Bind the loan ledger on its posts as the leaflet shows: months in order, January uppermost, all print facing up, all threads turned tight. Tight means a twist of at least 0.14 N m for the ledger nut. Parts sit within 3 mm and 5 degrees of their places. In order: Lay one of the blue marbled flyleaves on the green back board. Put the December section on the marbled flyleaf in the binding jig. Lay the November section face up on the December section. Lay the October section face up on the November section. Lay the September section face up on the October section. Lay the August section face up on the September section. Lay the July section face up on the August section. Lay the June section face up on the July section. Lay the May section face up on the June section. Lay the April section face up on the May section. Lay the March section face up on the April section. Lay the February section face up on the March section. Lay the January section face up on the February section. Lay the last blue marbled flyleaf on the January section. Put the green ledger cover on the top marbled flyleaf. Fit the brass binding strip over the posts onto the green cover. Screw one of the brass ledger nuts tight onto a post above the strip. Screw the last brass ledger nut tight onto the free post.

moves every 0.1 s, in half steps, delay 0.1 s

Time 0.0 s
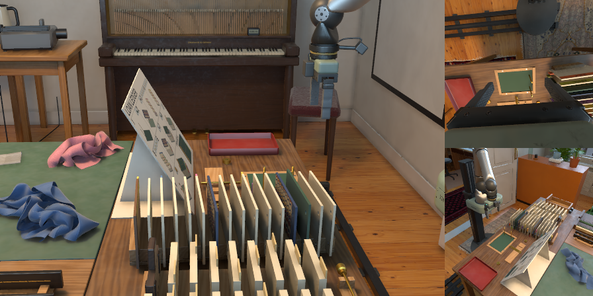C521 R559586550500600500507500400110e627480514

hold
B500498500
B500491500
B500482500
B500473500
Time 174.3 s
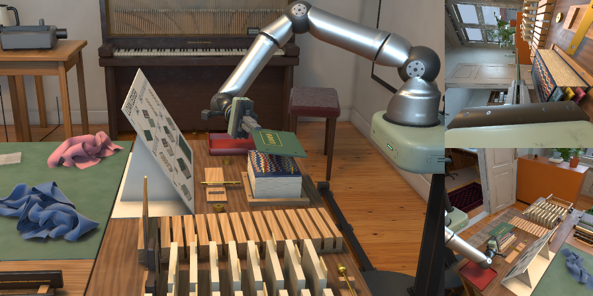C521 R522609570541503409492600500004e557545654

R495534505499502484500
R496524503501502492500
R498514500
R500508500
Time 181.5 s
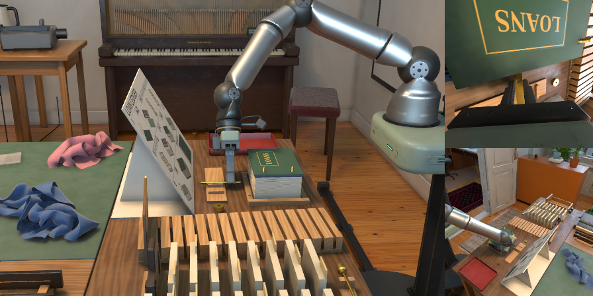C521 R505638554504588453506453412017e555535636

R500496502
R499488504
R499472506504500501500
R501454508510500500500
R512438502516500499500
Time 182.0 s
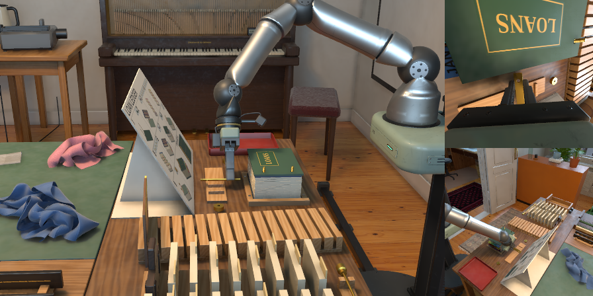C521 R505633555503589455506455411017e557529635

R527430492522500501500
R543434479525500502500
R556446469527500502500
R567460463527500502500
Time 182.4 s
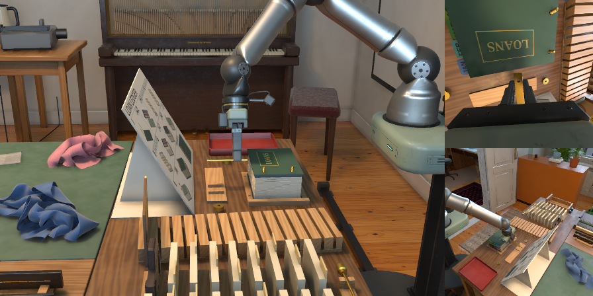C521 R512619552502595470506470405017e566512622

R574470458527500502500
R576480458527500502500e537462429
R576490458527500502500
R569500461524500500500
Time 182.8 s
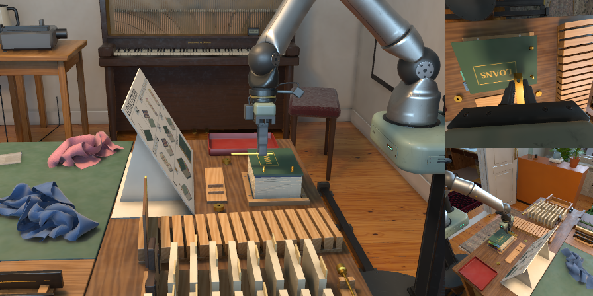C521 R529613543500600490506490401017e576503606

R558510469520500501500
R539514480514500500500
R520512489
R506508497502500500500
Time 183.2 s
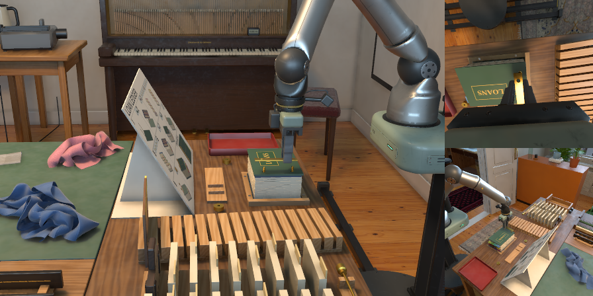C521 R540615538500600503506503400017e578502597

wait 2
R500500500
hold
R500502500498500500500
R502506500494500501500
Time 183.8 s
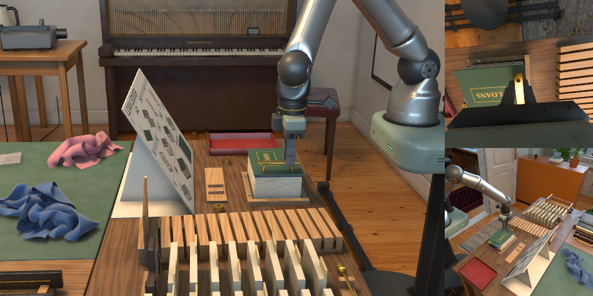C521 R540616537500600504506504400017e578503597

R502514500492498501500
R500520500494498501500
R500520500
R500516500
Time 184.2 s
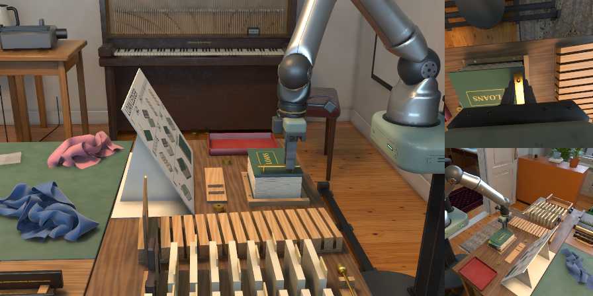C521 R541619537499600500507500400017e577503597

R500510500
R500504500
hold
hold
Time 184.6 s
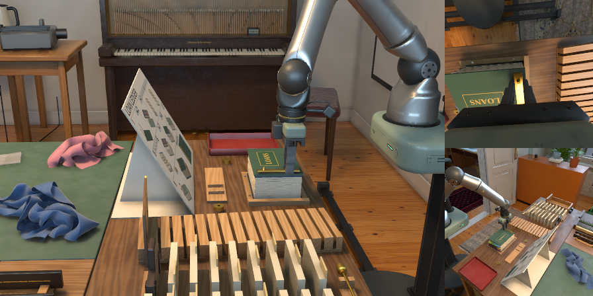C521 R541621537499600500507500400017e576504597

hold
R500500500500500500510
hold
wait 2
R500494500
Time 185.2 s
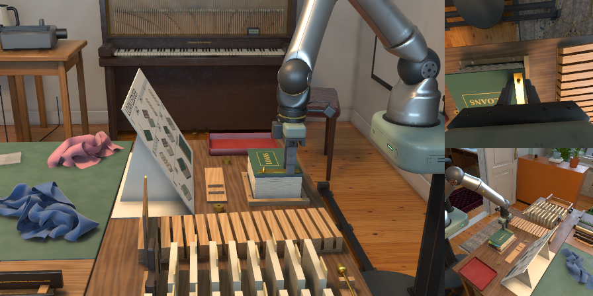C521 R541621537499600500507500400027e576504597

R498482500
R487470496500490500500
R472462488500472500500
R449468482500454500510
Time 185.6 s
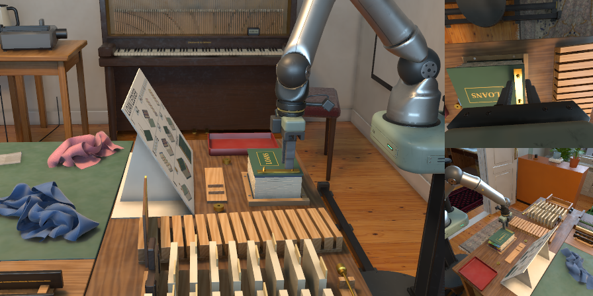C521 R538615536499600500517500401027e577503599

R428486477500436500500e453548509
R417508473500426500500e438570502
R414524471500422500500e438580490
R416534469500420500500e442588481
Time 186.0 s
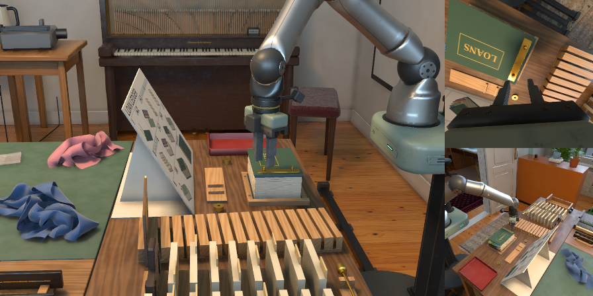C521 R522614531500600499560500420037e568513600

R416544471500422502500e448594476
R423548474500424502500
R429548475500430502500
R444542480500446502500
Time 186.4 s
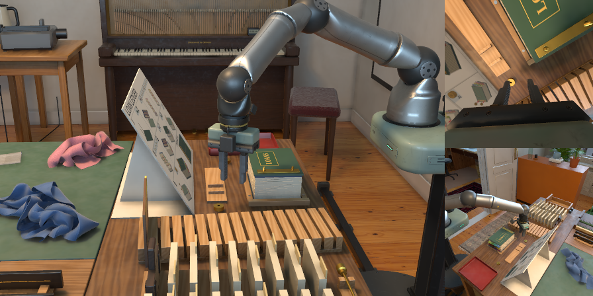C521 R503625524500600500596500473037e555538592

R468532487500466500500
R487518492498484502500
R495508497498494502500
hold
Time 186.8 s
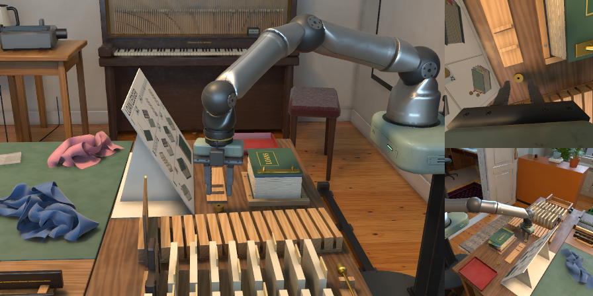C521 R498630522500600500599500489037e553545589

hold
hold
R500506498
R500516498
R500526498
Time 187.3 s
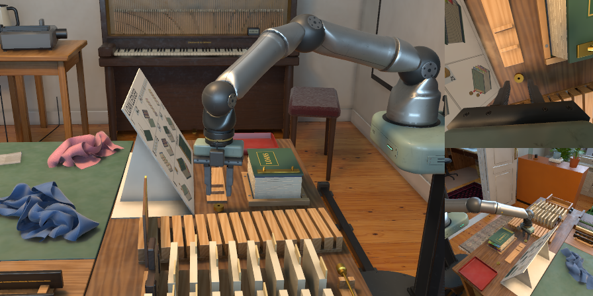C521 R498631522500600499599500489037e553546589

R500532500
R500530500502500500500
R500526500
R500518498
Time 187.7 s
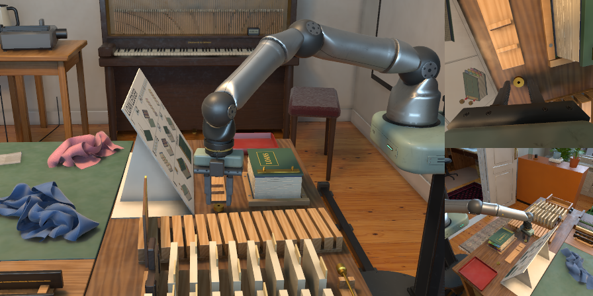C521 R498638522500600500599500489037e553550588

R500512500
R500506500
hold
hold
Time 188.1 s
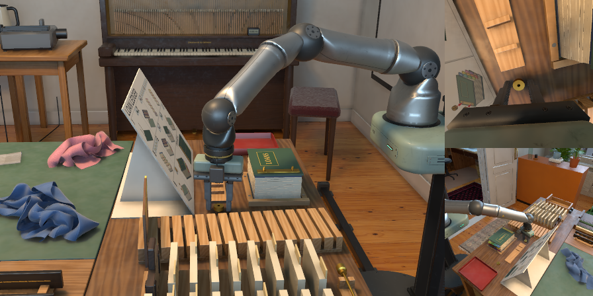C521 R498640522500600500599500489037e552551587

hold
R500500500500500500463
hold
hold
hold
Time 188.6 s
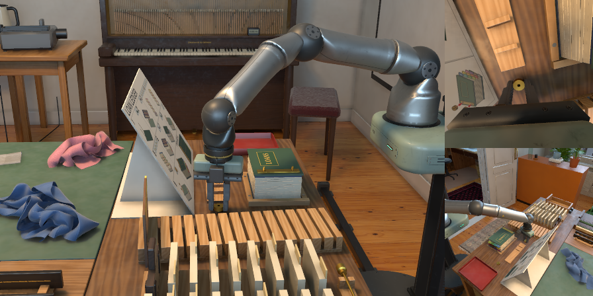C521 R498640522500600500599500489023e552551587

R500496500
R502488500500498500500
R507472503500486500500
R515452506500468500500
R532436511500444500500e504450538
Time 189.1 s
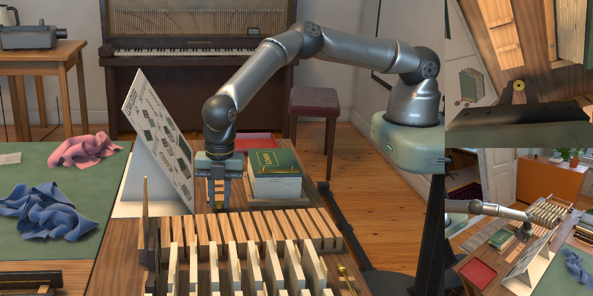C521 R499635522500600500600500498023e553546590

R549432517500424500500e506442552
R562434521500412500500e509440557
R572440523500408498500
R579448526500408498500
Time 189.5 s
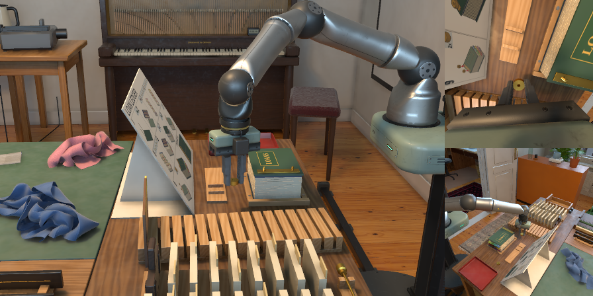C521 R511621526499600500584501555023e555532602

R583456527500406500500
R586466529502406500500e515464556
R588478531502408498500e511476555
R581496528500416498500e507486547
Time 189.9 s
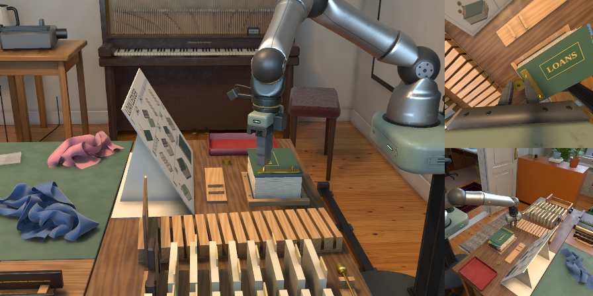C521 R530612533499600500526500597023e559523615

R568512522500430498500e501498534
R547520515502450498500
R523516506500474498500
R509510503500490500500
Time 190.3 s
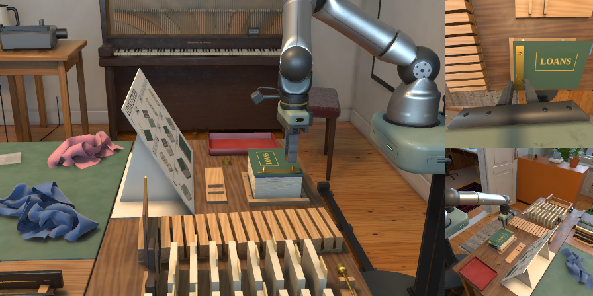C521 R543614537500600500479500598023e559523620

R502504502500498500500
hold
hold
R498506500
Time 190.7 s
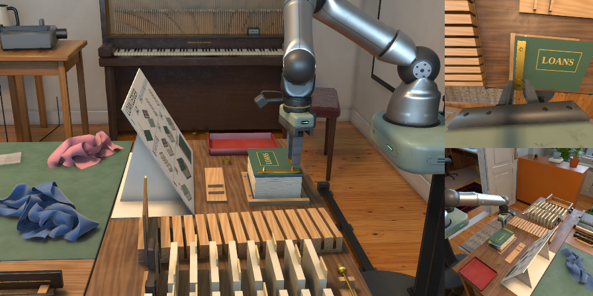C521 R543615537500600500477500597023e559523620

R498510500
R500514500
R500514500
R500512500
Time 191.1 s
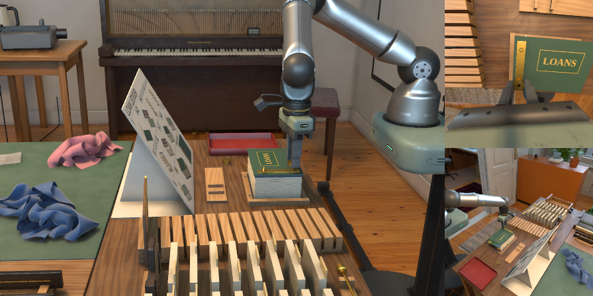C521 R543618537500600500477500597023e558524620

R500508500
R498504500
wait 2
R498504500500520500500
R498504500500546500500
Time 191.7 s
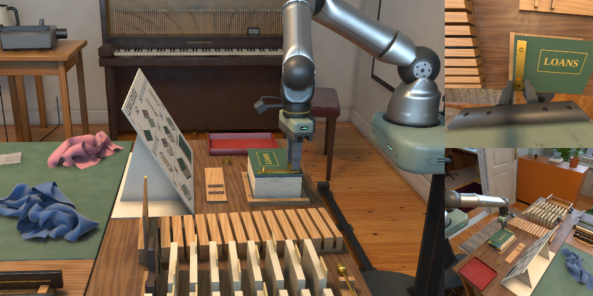C521 R543618537500600500477500597023e558525619

R500504500500574500500e510482488
R500504500500596500500
R500504500500606500500
R500504500500608500500
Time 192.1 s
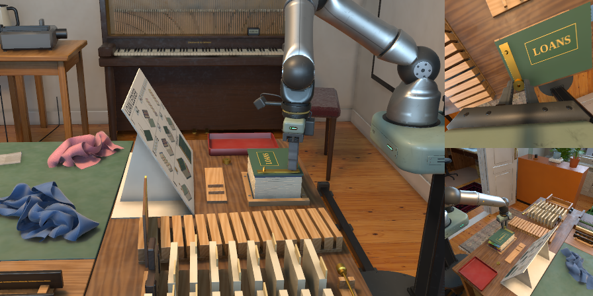C521 R543618537500600500540500592022e562518615

R500504500500608500500e521474477
R500504502500610500500
R500504502500610500500
R500504500500608500500
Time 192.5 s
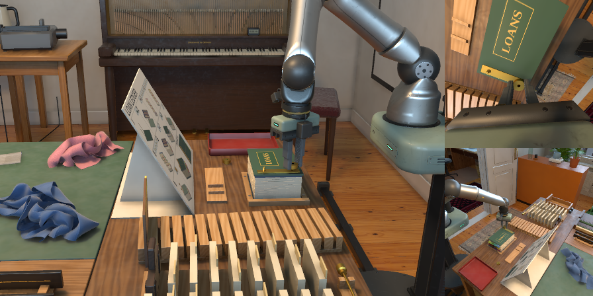C521 R543618537500600500591500542022e566513612

R500504500500608498500e522478472
R500504500500610498500
R500504502500610500500
R500504502502608500500
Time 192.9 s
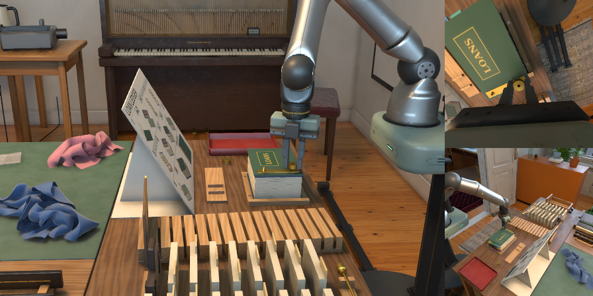C521 R543618537500600499587500452022e573506603

R500504500500608500500e522484472
R500504500500610500500
R500504500500610498500
R500504500500608500500
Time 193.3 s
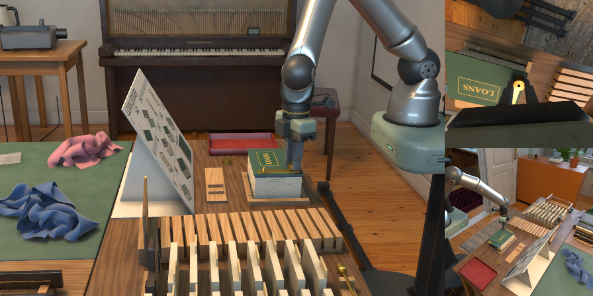C521 R543618537500600500523500403022e579502597

R500504500500608500500
R500504500500610500500e520492475
R500504500500610500500
R500504500500608500500
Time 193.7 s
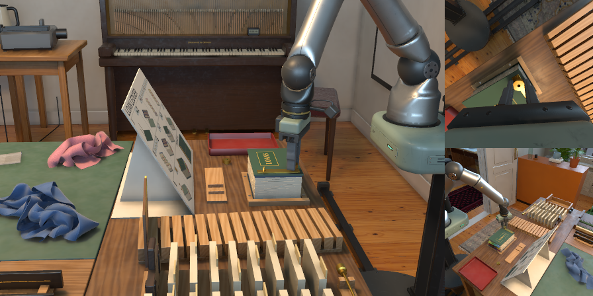C521 R543619537500600500443500418022e584500591

R500504500500608500500
R500502500500610500500
R500502500500610500500
R500502500500604500500
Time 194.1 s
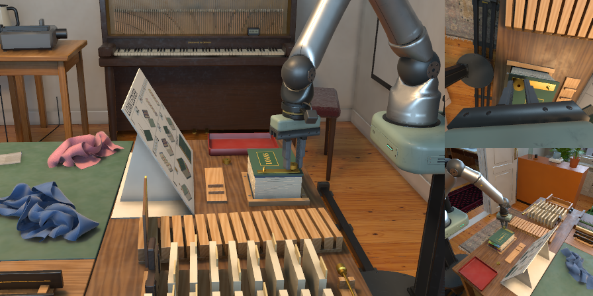C521 R543619537500600500401500487022e590498584

R500502500500582500500e512498484
R500502500500556500500
R500502500500530500500
hold
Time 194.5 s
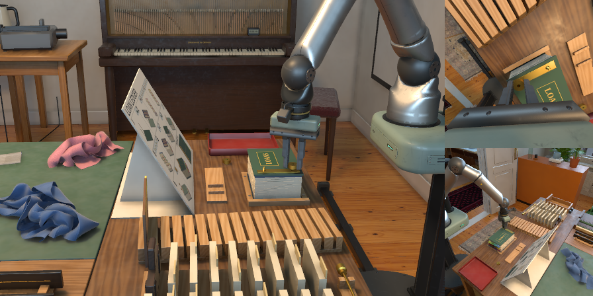C521 R543619537500600500409500541022e592498581

hold
R500502500500498500510
hold
R500502500500500500500
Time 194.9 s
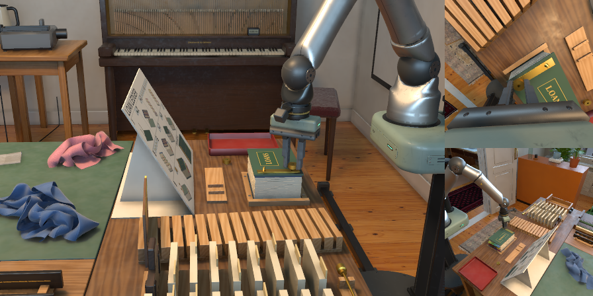C521 R543619537500600500409500542024e592498581

hold
R500500500500496500500
R500500500500476500500
R500500500500450500500
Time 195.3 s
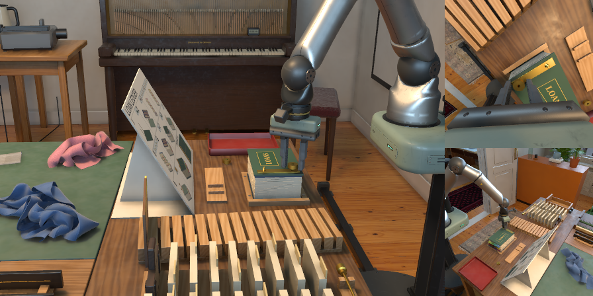C521 R543619537500600500408500539032e592498582

R500500502500422500500
R500500500500402500500
R500500500500394500500
R500500500500394500500
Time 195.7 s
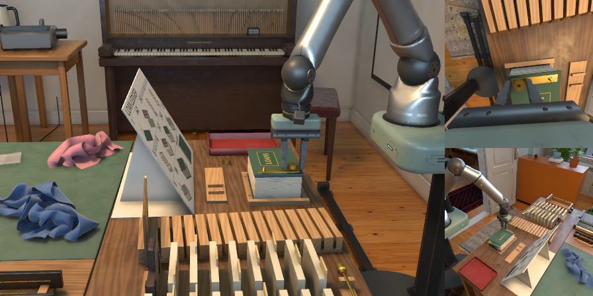C521 R543619537500600500401500486032e589498585

R500500500500394500500e473508533
R500500500500392500500
R498502500500392500500
R500502500500394500500
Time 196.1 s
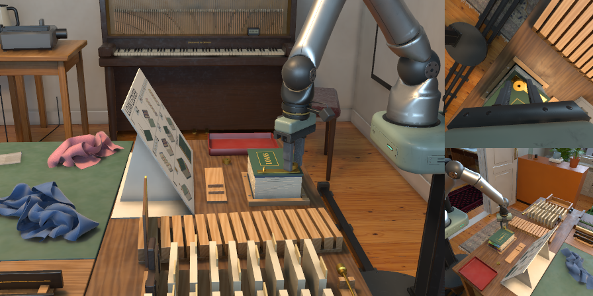C521 R543619537499600500453500412032e582500593

R500500500500394498500
R500500500500392498500e471516533
R500500500500392500500
R500500500500394502500
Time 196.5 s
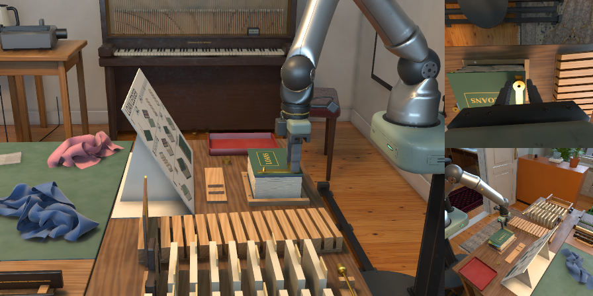C521 R543619537500600500534500406032e577503599

R500500500500394500500e472520531
R500500500502394500500
R500500500500394500500
R502500498500392500500e470526531
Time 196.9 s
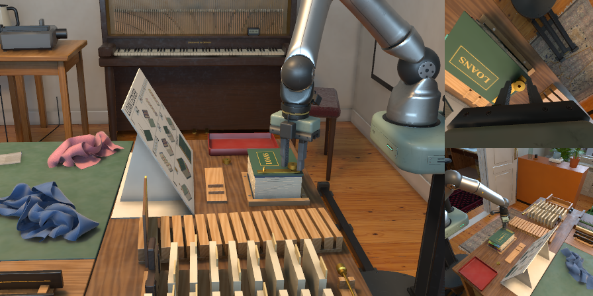C521 R543619537500600500592500461032e571508606

R498502502500392500500
R498502500500394500500
R502500500500394500500
R500500500500392500500e474534528
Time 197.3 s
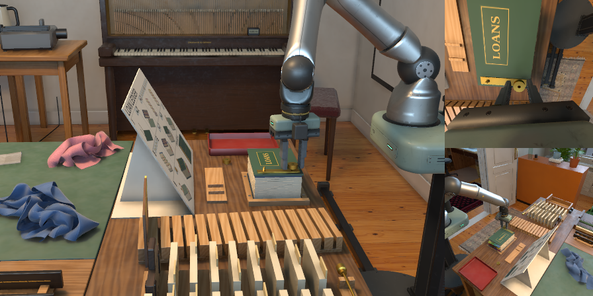C521 R543619537500600500591500542032e565514612

R500500500500392500500
R500500500500398500500
R500500500500416500500
R500502500500438500500e486522514
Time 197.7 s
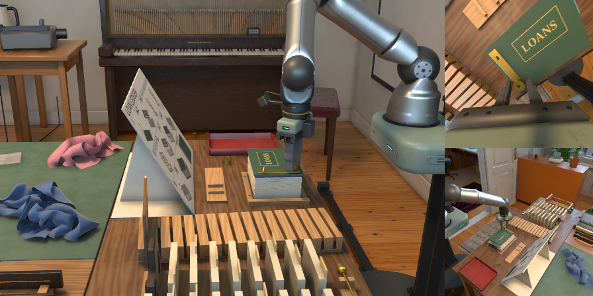C521 R543619537500600500533500594032e560520617

R500502500500466500500
R500500500
hold
R500500500500500500468
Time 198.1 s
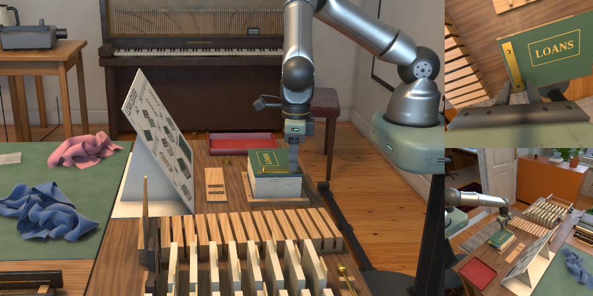C521 R543619537500600500512500599032e559522618

hold
hold
hold
R500500500500504500500
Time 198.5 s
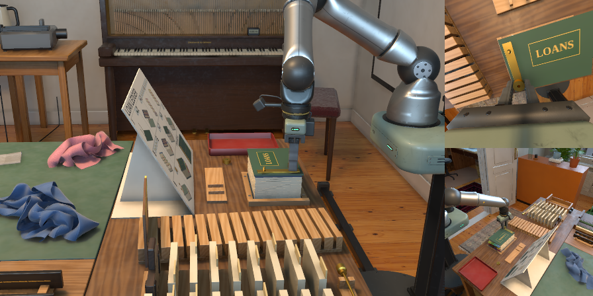C521 R543619537500600500512500599024e559522618

R500500500500524500500
R500500500500546500500
R500500500500574500500
R500500500500598500500e517474481
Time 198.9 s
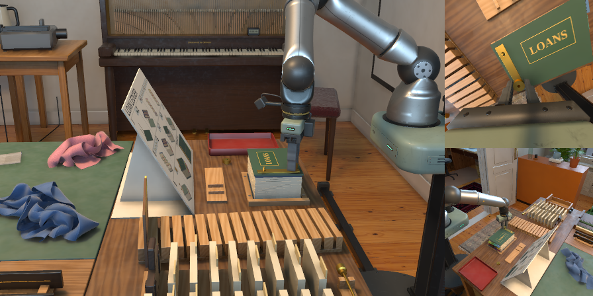C521 R543619537500600500546500589024e561519616

R500500500500606500500
R500500500500606500500
R500500500500606500500
R500500500500608500500e524474474
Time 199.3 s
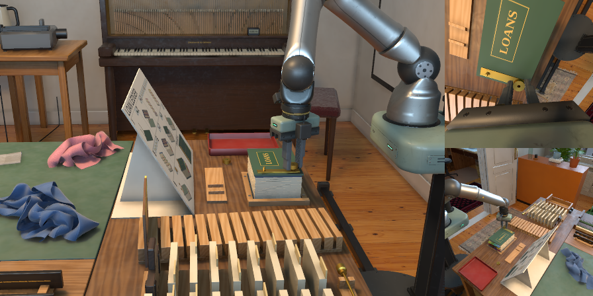C521 R543619537500600500596500527024e567512610

R500500500500608500500
R500500500500606500500
R500500500500608500500
R500500500500608500500e524480472
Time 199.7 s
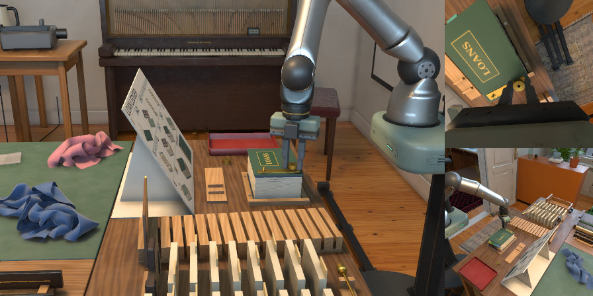C521 R543619537500600500590500456024e571508606

R500500500500606500500
R500500500500606500500
R500500500500608500500
R500500500500608500500e522488474
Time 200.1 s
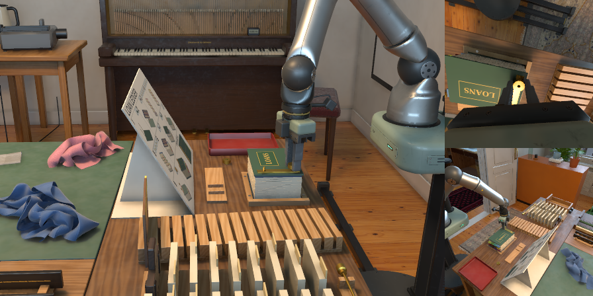C521 R543619537500600500517500401024e579502597

R500500500500606500500
R500500500500606500500
R500500500500608500500
R500500500500608500500
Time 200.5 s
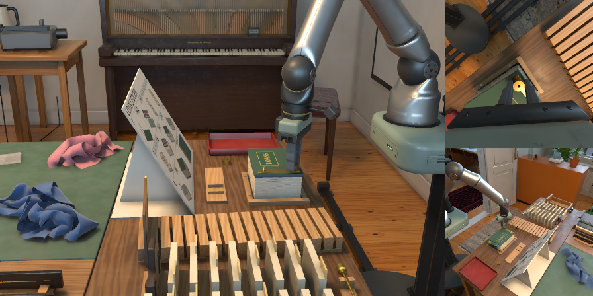C521 R543619537500600500438500421024e584500591

R500500500500606500500
R500500500500606500500e519494477
R500500500500608500500
R500500500500604500500
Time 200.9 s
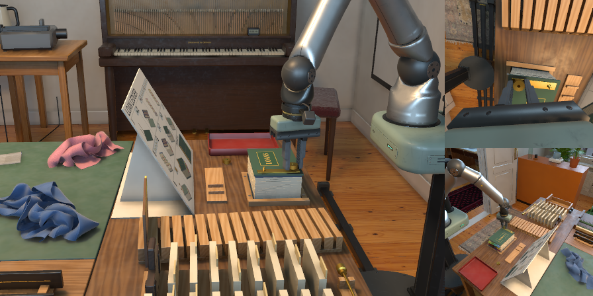C521 R543619537500600500400500493024e589498585

R500500500500584500500
R500498500500558500500
R500498500500530500500
hold
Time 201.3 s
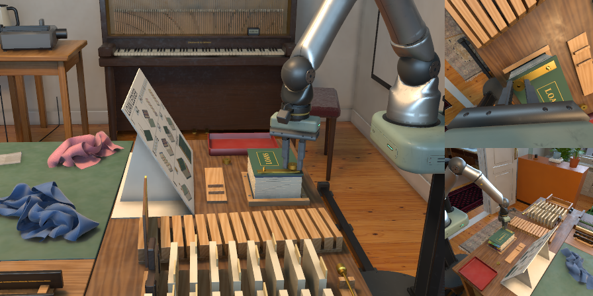C521 R543619537500600500408500539024e592498581

hold
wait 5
R500498502500500500510
R500498502500500500508
hold
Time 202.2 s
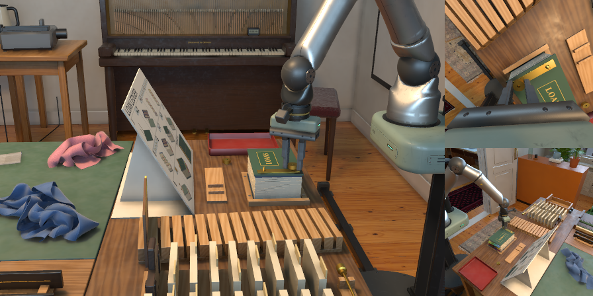C521 R543619537500600500408500539034e592498581

hold
R502500500500488500500
R502500500500464500500
R500500500500436500500
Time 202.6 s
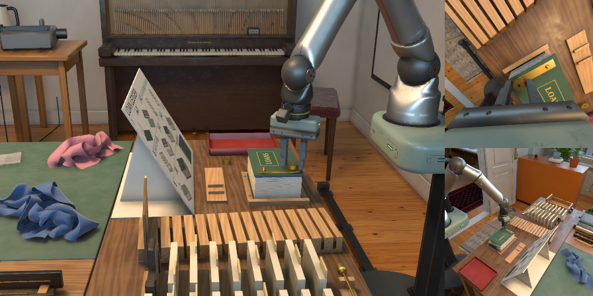C521 R543619537500600500405500531032e592498582

R498502500500412500500e478504528
R498500500500398500500
R500500500500392500500
R502500500500392500500
